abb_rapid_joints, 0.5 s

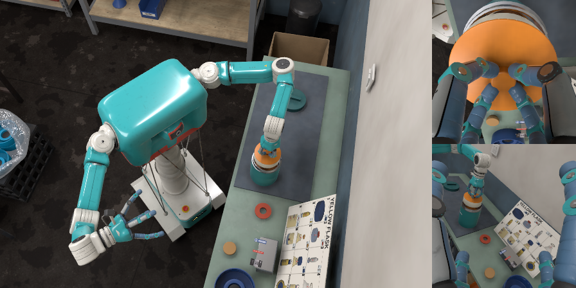R joints 71 56 3 71 -51 91 -99, 484 -287 1337, 9 99 -10, 90 -12 -41, 126, tips 0 -73 123, 72 0 123, 0 72 123, -72 0 123. L joints 83 70 -64 108 -79 95 135, 442 282 1002, 0 -1 -100, 19 98 -1, 19, tips 0 15 122, 16 0 122, 0 -17 122, -16 0 122. Torso joints 404. Base. Camera 930 -341 2495, -39 28 -88, 62 79 -2
T_ROB_R: MoveAbsJ [70.5,56.0,2.7,71.1,-51.5,91.0,-99.3], vmax, fine, tool0;
T_ROB_R: g_MoveTo 126.1;
T_ROB_R: Set_thumb [0.0,-72.6,123.2];
T_ROB_R: Set_index [72.4,0.0,123.3];
T_ROB_R: Set_middle [0.0,72.4,123.3];
T_ROB_R: Set_ring [-72.4,0.0,123.3];
T_ROB_L: MoveAbsJ [83.0,70.5,-64.5,107.8,-79.3,94.6,135.2], vmax, fine, tool0;
T_ROB_L: g_MoveTo 18.5;
T_ROB_L: Set_thumb [0.0,15.2,122.1];
T_ROB_L: Set_index [16.0,0.0,121.9];
T_ROB_L: Set_middle [0.0,-16.8,122.0];
T_ROB_L: Set_ring [-16.0,0.0,121.9];
Set_torso [404.0];
Set_base [0.0,0.0,0.0];

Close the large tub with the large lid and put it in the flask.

T_ROB_L: MoveAbsJ [80.5,70.2,-65.4,108.5,-81.5,92.3,135.1], vmax, fine, tool0;
T_ROB_L: g_MoveTo 3.6;
T_ROB_L: Set_thumb [0.0,-7.1,108.0];
T_ROB_L: Set_index [-15.3,0.0,99.3];
T_ROB_L: Set_middle [0.0,14.9,99.4];
T_ROB_L: Set_ring [14.6,0.0,100.2];
